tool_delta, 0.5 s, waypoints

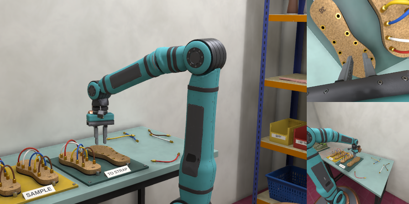R -224 547 1722, 1 100 -8, -93 -2 -37, 24. Camera 627, 0 21 98, 100 -1 0

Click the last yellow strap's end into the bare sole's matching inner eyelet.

R401452486490453416500
